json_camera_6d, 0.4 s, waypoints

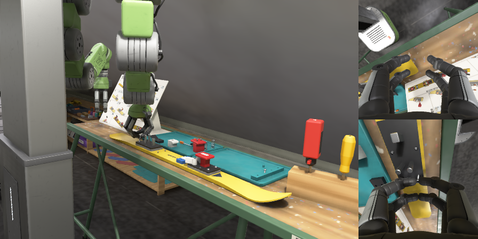R -173 72 1320, -11 94 31, -83 8 -55, 3, tips 18 -10 131, 18 9 131, -18 7 131, -18 -7 131. L -363 -51 1466, -4 98 21, -20 -21 96, 35, tips 18 26 146, 18 -25 146, -18 -26 146, -18 25 146. Base. Camera 1249, 4 -98 -20
{"right": {"position": [-0.173, 0.072, 1.320], "rotation": [0.543, 0.323, -0.775, -0.832, 0.084, -0.548], "gripper": 0.003, "thumb": [0.018, -0.010, 0.131], "index": [0.018, 0.009, 0.131], "middle": [-0.018, 0.007, 0.131], "ring": [-0.018, -0.007, 0.131]}, "left": {"position": [-0.363, -0.051, 1.466], "rotation": [-0.979, 0.001, -0.206, -0.201, -0.209, 0.957], "gripper": 0.035, "thumb": [0.018, 0.026, 0.146], "index": [0.018, -0.025, 0.146], "middle": [-0.018, -0.026, 0.146], "ring": [-0.018, 0.025, 0.146]}, "base": [0.000, 0.000, 0.000]}

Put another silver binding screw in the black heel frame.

{"right": {"position": [-0.174, 0.081, 1.321], "rotation": [0.543, 0.324, -0.775, -0.832, 0.084, -0.548], "gripper": 0.000, "thumb": [0.018, -0.009, 0.130], "index": [0.018, 0.006, 0.130], "middle": [-0.018, 0.006, 0.130], "ring": [-0.018, -0.006, 0.130]}, "left": {"position": [-0.363, -0.050, 1.466], "rotation": [-0.979, 0.001, -0.206, -0.201, -0.210, 0.957], "gripper": 0.035, "thumb": [0.018, 0.026, 0.146], "index": [0.018, -0.025, 0.147], "middle": [-0.018, -0.026, 0.146], "ring": [-0.018, 0.025, 0.146]}, "base": [0.000, 0.000, 0.000]}
